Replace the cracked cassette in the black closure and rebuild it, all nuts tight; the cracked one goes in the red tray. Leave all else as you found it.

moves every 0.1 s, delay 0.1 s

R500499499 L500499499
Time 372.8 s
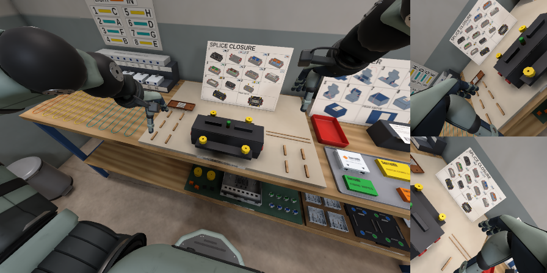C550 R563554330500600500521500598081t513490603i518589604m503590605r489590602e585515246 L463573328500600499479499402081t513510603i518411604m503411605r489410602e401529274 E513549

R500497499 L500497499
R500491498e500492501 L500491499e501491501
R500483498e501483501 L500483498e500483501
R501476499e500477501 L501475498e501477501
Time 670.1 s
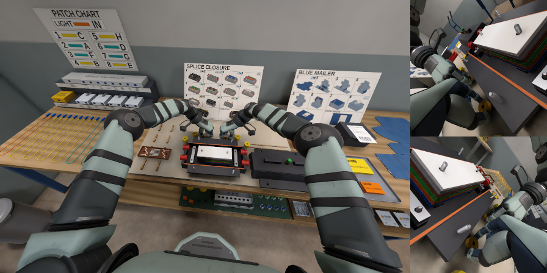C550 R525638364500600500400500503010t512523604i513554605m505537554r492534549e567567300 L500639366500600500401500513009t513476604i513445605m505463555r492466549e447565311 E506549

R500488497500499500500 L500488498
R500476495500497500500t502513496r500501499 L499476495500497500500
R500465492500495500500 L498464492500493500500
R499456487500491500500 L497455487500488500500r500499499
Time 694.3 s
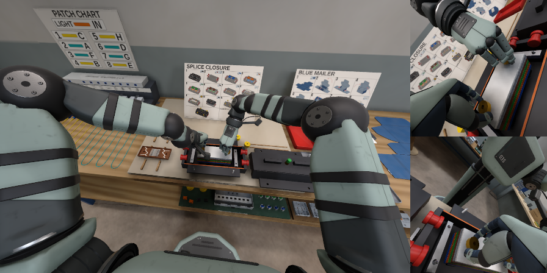C550 R523623334500600500451500413012t513522605i512557606m505537562r491534555e558545295 L495623335500600500456500410012t513478604i513442606m505464562r492466555e432533296 E506549

R500499499500507500500t501509498i502487497m500500498r500500498 L500500499500507500500t500496500
R500499498501520500500t501512496i502484495m500500497 L500500499500520500500t500494500i500501500
R500499499501534500500r500500497 L499500500500534501500t500496499i501504499
R500500499500543500500i502486496m500500497 L499499501501544500500t500492498i501510498m500500499r500500499
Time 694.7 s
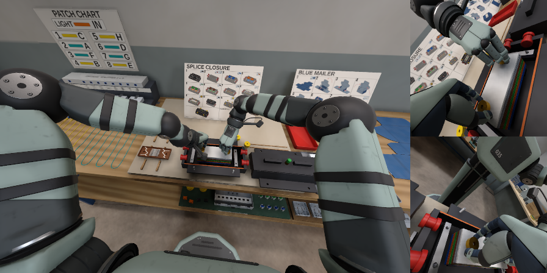C550 R523623333500600500434500425011t513523604i513555605m505537560r491534554e566544293 L495623335500600499439499421009t513474605i513441606m505464562r492466555e424536296 E506549

R501500500500547500500t501513497i502487496r500500498e548500486 L499499501501549500500t500488496i502514496m500500497r500500497
R501499500500549500500m500500497r500500498 L500499501500551500500t499487495i502514496
R501499500500550500500t501509498i501491497r500500498 L500500502500551500500m500500497e507513511
R501500500501550500500t501509498i501489497m500500498r500500498 L501499501500551500500t498487496m500500497r500500498
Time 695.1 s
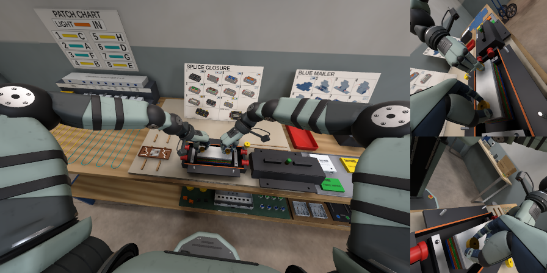C550 R523623334500600500403500474010t513523604i513554605m505537557r491534551e581544288 L495624335499600499405499469007t515473605i513444605m505464560r492466553e420541297 E506549

R501500500501549500500t501511497i501488496m500500498r500501498 L501499501500551500500i501512497r500500498
R501500499500549500500t502512497i502486496m500500498r500501498 L501500501500552500500m500500497r500500498
R501500499500550500500m500500498r500501498 L501500501500552500500r500500498
R501500499501550500500m500501498 L502500500500551500500
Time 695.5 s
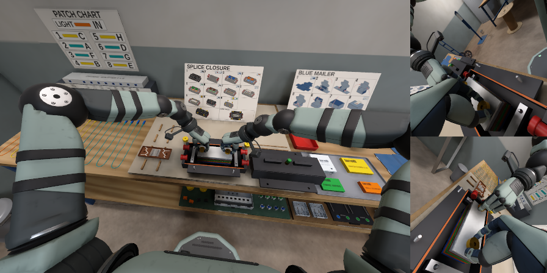C550 R523623334500600499414500552010t513523604i513555605m505537554r491535549e592541281 L495624336500600500413500550007t515474605i513444605m505464556r492466551e436543303 E506549

R501500499501550499500t501511497r500501499 L502500500501551500500m500499498r500500498
R501500499500549499500 L502500499501551500500
R501499499500548499500e453484512 L502500499500551500500
R501499499501543500500 L503500498500544501500t497487496m500499499r499499499
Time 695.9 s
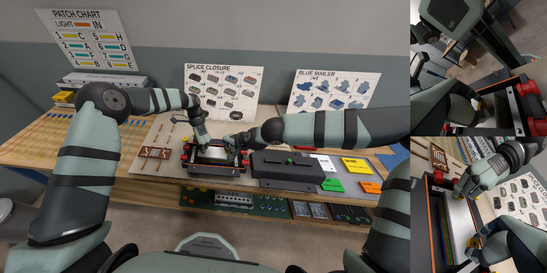C550 R523623333500600499461500592011t513524604i513555606m505538553r491536547e583535282 L494623336500600500460500591008t515474605i513444605m505463554r492466549e452544304 E506549

R501499498501535500500t501510497i501487496 L503500498500536501500
R501499498500520500500t500509498i501489497 L503500497500521501500
R501499498500508500500t500505499i500493498 L503500497500508500500
Rt500506499i501491498m500500501 L503500497501502500500r500499499
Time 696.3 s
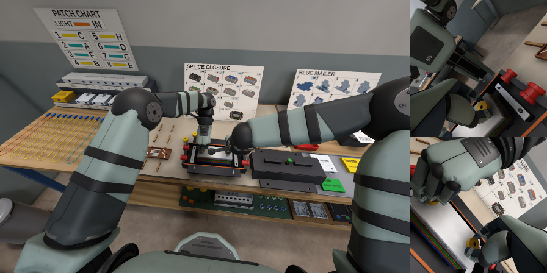C550 R523623333500600500509500600011t514523604i513555606m505538553r491536547e567531284 L494623336500600499508501600008t515474605i513445605m505462553r491465548e467546302 E506549

Rt500508498i501490497
Rt501510498i502488497
Rt500511497i502487496 L501499498
Rm500500499
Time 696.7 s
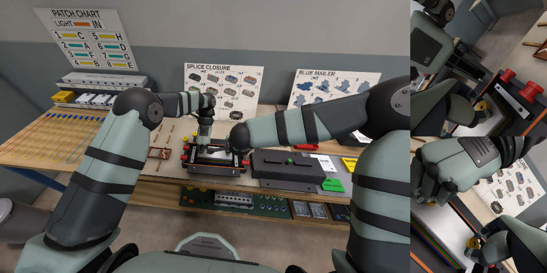C550 R523623333500600500511500599011t514523604i513555606m505538553r491536547e566531285 L494623336500600500510500599008t515474605i513445605m505462553r491464547e467546302 E506549

Rt500510497
hold
L500499498
hold
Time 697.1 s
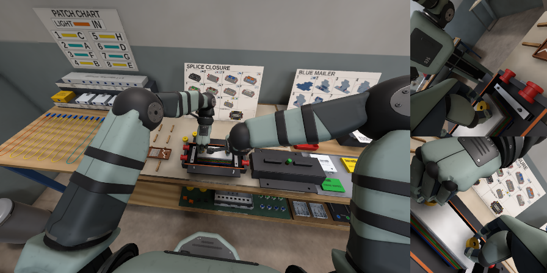C550 R523623333500600500511500599011t514523604i513555606m505538552r491536547e566531284 L494623336500600500510500599008t514474605i513445605m505462553r491464547e467546302 E506549

hold
L501499498
hold
Rt500505499i501494499 L502500498t500494499i501506499
R501499498499499500500t500499500i500501500 L503500497t500501500i500501500
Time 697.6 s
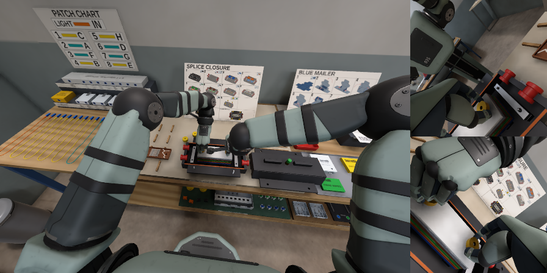C550 R523623333500600500511500599011t514523604i513555606m505538552r491536547e566531284 L494623336500600500510500599008t513474605i513444605m505462553r491464547e467546302 E506549

Li500499500
Rt500499500 L502500498500499500500
R501500499500499500500t500499500i500500499 Lt499500500i500499500
Rt500498500i500501500 Li500498500
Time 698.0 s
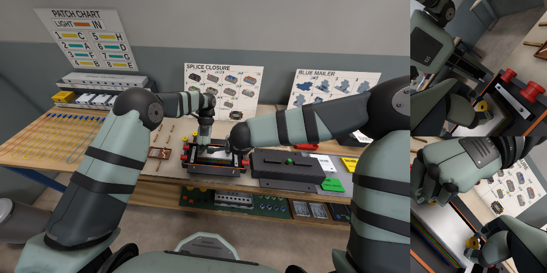C550 R523623333500600500509500600014t514521604i513557606m505538552r491536547e566531285 L495623336500600500509500600012t514477605i513443605m505462553r491464547e466546302 E506549

R500500498500498500500t500495500i500505500m500500501r500500501 L500499499500498500500t498505500i500494500m500500501r500500501
R500500498500496500500t499495500m500499505r500499504 L500499499500496500500t498507499i500493500m500501504r500501504
R500500499500486500500t499497500i500503500m500498506r500498505 L500499499500485500500t498507499i500496500m500502506r501502505
R499500499500470500500m500499506r500498505 L499500498500470500500t500503499i500501500m500501506r500502506
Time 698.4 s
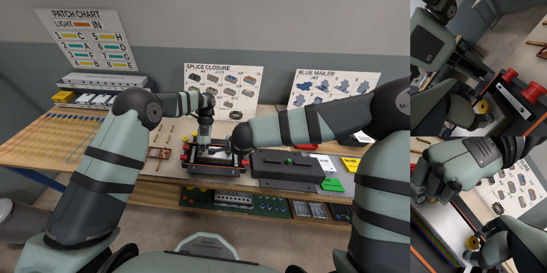C550 R523623333500600500504500600020t513517604i513562606m505537555r491535550e567531285 L495623336500600500504500600020t513482605i513437606m505463555r491465549e466546303 E506549

R499500499500458500500i500499500m500500505r500499504 L499499499500458500500m500500505
R500499499500452501500r500500503 L499499499500451500500t500499500r500500503
R500499500500450501500m500500502e542523492 L500499499500449500500m500500502
R500499499500448501500m500500501 L499498498500448499500
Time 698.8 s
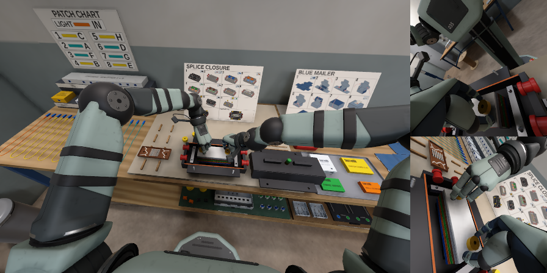C550 R523623333500600500447500585020t513517604i513561606m505536561r491534555e584536281 L495623336499600500445500584020t513484604i513438606m505463561r491466554e450544304 E506549

R499499499500448500500 L499498499500448499500m500500501r500500501
R499499500500448500500 L498498499500448499500e452500490
R499499500500448501500 L499499499500448500500
R500500499500449501500 L499499499501448500500
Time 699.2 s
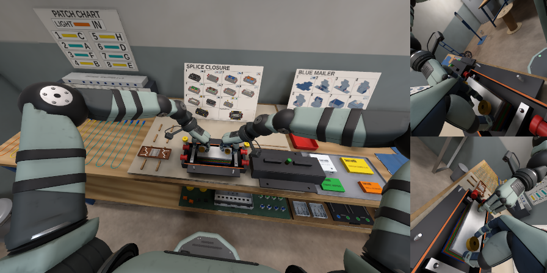C550 R523623334500600500401500517020t513517604i513561606m505536562r491534555e589543283 L495623336500600499401500515020t512483604i513438606m505463562r492466555e425542299 E506549

R500499499500449500500 L501499499501449500500
R500499498500449500500 L501499499500449499500e491495493
R500499498500449500500 L500499499500448499500
R500500498499449500500 L500499498500448500500
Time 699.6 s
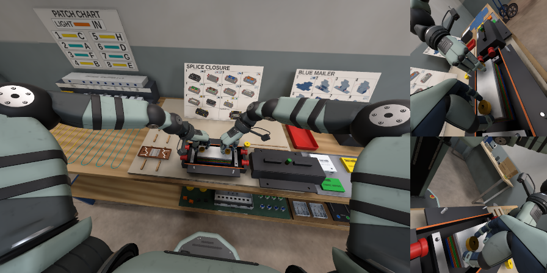C550 R523623334500600500411500454020t513517604i513561606m505536562r491534555e578543289 L495623335500600499412499452020t512483604i513438606m505463562r492466556e420540296 E506549

R500499499499449500500 L502498498501448500500
R500499498500449500500 L503499498501448500500
R501499498500453500500 L502499498501453500500e557487502
R501499498500460500500 L502499498500460500500
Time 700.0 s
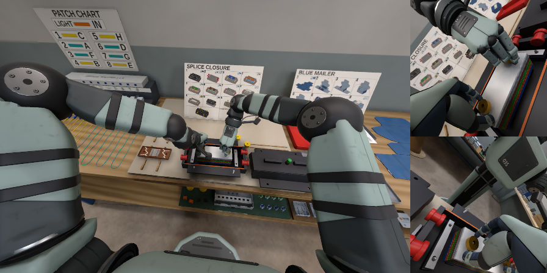C550 R523623334500600500472500404020t513517604i513561606m505536562r491534555e552546295 L495623335500600500475500403020t512483604i513438606m505463562r492466556e440531295 E506549

R500499499500474500500 L501500499500472500500
R500499499500489499500 L501500499501487500500
hold
R500500498500500500500 L500499499500500500500
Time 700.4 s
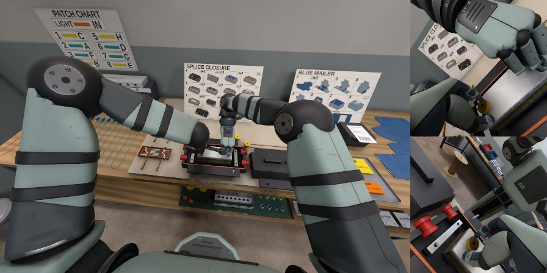C550 R523623334500600500496500400020t513517604i513561606m505536562r491534555e545547295 L495623335500600500500500400020t512483604i513438606m505463562r492466556e449530295 E506549

hold
Ri500499500
R500499499t500504500i500495500 Lt500496500i499504500
Rt500505500i500494500 L500500500t500495500i499505500
R500499498501501500500i500494500 Li500506500
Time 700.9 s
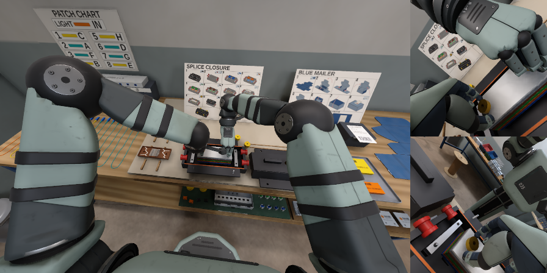C550 R523623334500600500496500400018t513517604i513560606m505536562r491534555e545547295 L495623335500600500500500400019t512483604i513439606m505463562r492466556e449530295 E506549

Rt500504500i500499499 L500500500t500496500i500500499
R501499499500501500500t500504500 L500499499500501500500t500496500
Rt500501500i500496499 Lt500496500i500499500
R500500499500502500500t500505499i500490499m500500499r500500499 L500499499500502500500t500496500
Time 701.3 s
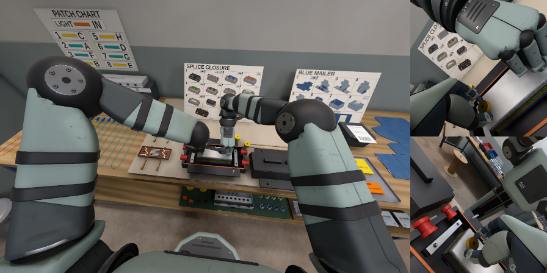C550 R523623334500600500495500400013t513522605i513557605m505536562r491534555e546547295 L495623335500600500500500400013t513477604i512441605m505463562r492466556e449530295 E506549

R500500498500504500500t501509498i501486497m500500497r500500497 L500499500500504500500t500498500i500503500
R500500499500514500500t501510497 L500499500500514500500t500494498i501507498m500500498r500500498
R500500500500529500500t501511497i502487496m500500497 L499500500500530500500t500496499i501505499m500500497
R500500500501542500500m500500497r500500498 L498500500500542500500t501495498i501504499r500500497
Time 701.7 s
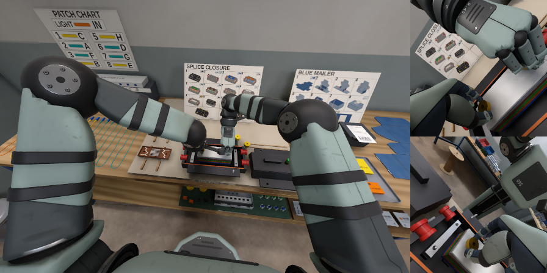C550 R523623334500600500486500401011t512522605i513555605m505536559r491534553e548547296 L495623336500600500490500400011t513476605i513442605m505463562r492466555e445530296 E506549

R500500500501549500500t501511497i502487496r500500498 L498500501500548500500t500494498i501504499m500500497
R500500500500551500500m500500497r500500498 L499500501500551500500t500493498i501505499r500500498
R501500500500551501500r500500498 L500499501501553500500t499492498i501507499m500500497r500500498e465523502
R501500499500552500500 L500499500501553500500t499491497i501508498r500500498
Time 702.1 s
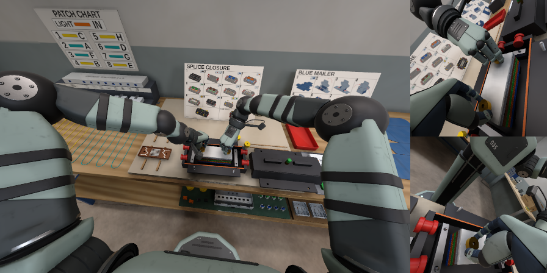C550 R523623334500600500422500437010t513523604i513554605m506536556r491534550e572543292 L495623336499600499425499434009t514475604i513443605m505463558r492466552e422538296 E506549

R501500499500552500500m500501498r500501498e547500481 L500500500500553500500t499489497i501509498m500500497r500500498
R501501499500551500500 L500500500500553500500r500500498
R501500499501551500500i502489497 L501500500500553500500t499489497i501510497m500500498r500499498
R501500499501551500500i502487496m500501499r500501499 L501500500499552500500m500499498r500499498
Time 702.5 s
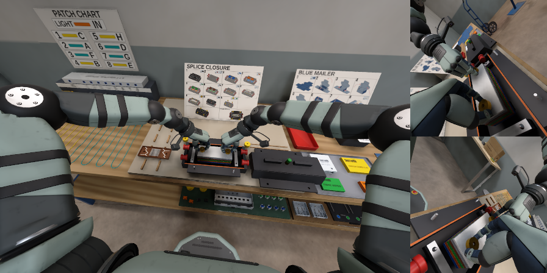C550 R523623334500600500400500506011t512522604i513554605m506537554r491535548e588542283 L495623336500600501400500504008t515474604i513443605m505463555r492466549e424542299 E506549

R501501499500551500500 L500500499499553500500t498489497
R501501499500551500500e500493496 L500500499500553500500
R501500499500551500500 L501500499500553501500i501511497r500499499
R501500499500551499500 L501501498500552501500
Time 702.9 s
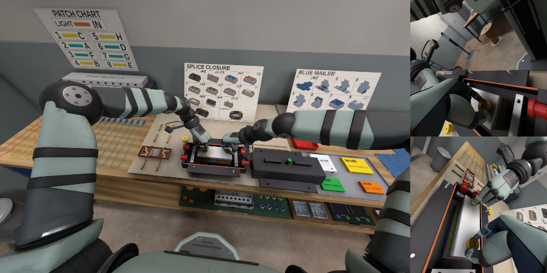C550 R523623334500600500424500565011t512523604i513554605m506538553r491536547e591540280 L495623336501600500423500564008t514474604i513443605m505462553r492465548e438543303 E506549

R501500498500551499500 L500501498500552501500
R500500498501547499500 L500500498500548500500
R500500498501540499500 L500500498500541500500
R500500498501527499500 L500500497500527501500
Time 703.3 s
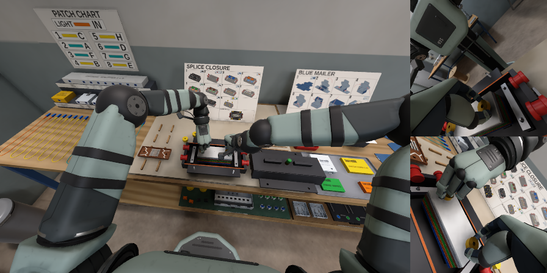C550 R523623333499600500486500599011t513523604i513554605m506538553r491536547e575532283 L495623336500600500486500599009t513474604i512443605m505462553r492464547e460546304 E506549

R500500498500513500500 L500500497500512501500
Rt500507498i501491497r500501499
Rt501509498i502490497
Ri502489497 Li502509498
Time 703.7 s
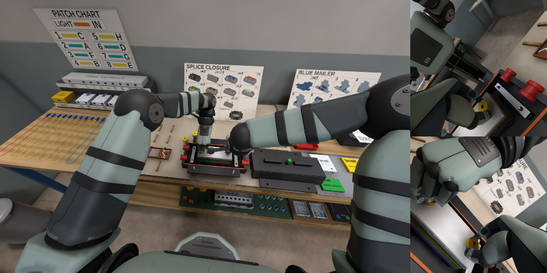C550 R523623333499600500511500599011t513522604i513554605m506538553r491536547e565531284 L495623336500600499511501599009t513475604i512444604m505462553r492464547e467547302 E506549

Rt500505499i501495499 Lt500495498i501504499
Rt499500500i499500500r500499501 Lt500501500i499500500
R500499499500499499500t500499500 Li500499500
Rt500499500i499500500 L500500499501499500500i500499500
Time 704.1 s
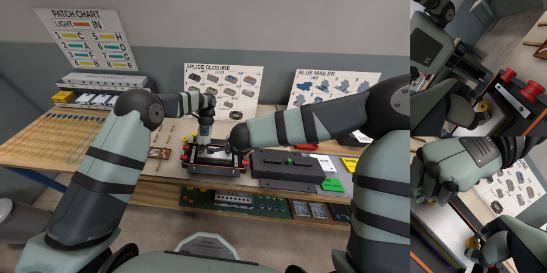C550 R523623333500600500510500599013t513522604i512556606m506538553r491536547e565531284 L495623336500600499510501599011t513477604i512443605m505462553r492464547e466546303 E506549

R500500499500499500500t500499500i500501500 Lt500500499i500499500
Rt500498500 L500500499500499500500t500501500i500498500
R500500499500498500500t500495500i500504500 L500499498500498500500t500503500i500497500
R500499499500496500500t500497500i501504500 L500499499500496500500
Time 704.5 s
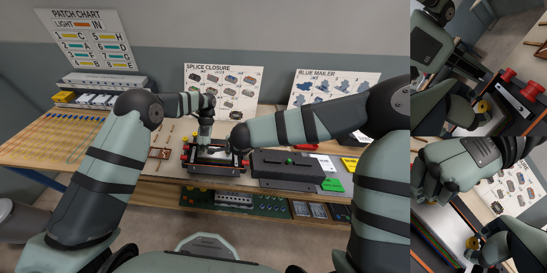C550 R523623333500600500509500600015t513521604i512557606m506538553r491536547e565531284 L495623336500600500509500600013t513477604i512442605m505462553r492464547e466547303 E506549

R500499499500486500500i500504500m500499502r500500501e521506499 L500499499500486500500i500499500
R500499499500471500500i500502500m500499505r500499504 L500500499500472500500t500503500m500501504r500501504
R500500498500459500500m500498506r500498505 L500499499500461500500t500503500m500502506r500502505
R500500499500452500500m500499506r500499505 L499499499500456500500i500499500m500501506r500501506
